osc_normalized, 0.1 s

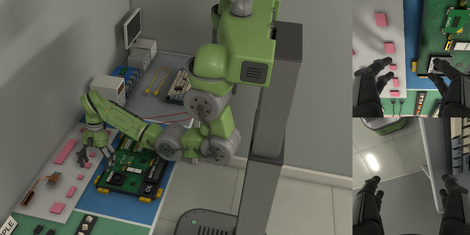R 139 -614 80, 0 0 -100, 96 -27 0, 126, tips 18 -74 147, 18 74 147, -18 74 147, -18 -74 147. L 480 167 59, -1 19 -98, -100 0 1, 87, tips 18 54 147, 18 -49 147, -18 -48 147, -18 47 147. Base. Camera -48 1121 1109, 18 -77 -62, -97 -25 2

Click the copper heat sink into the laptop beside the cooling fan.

[0.000, 0.000, 0.000, 0.000, 0.000, 0.000, -1.00, 0.000, 0.000, 0.000, 0.000, 0.000, 0.000, 0.000, 0.000, 0.000, 0.000, 0.000, 0.000, 0.125, 0.071, -0.004, -0.037, 0.004, 0.001, -0.12, 0.000, -0.018, -0.001, 0.000, 0.020, -0.001, 0.000, 0.028, -0.001, 0.000, -0.023, -0.001, 0.000, 0.000, 0.000]
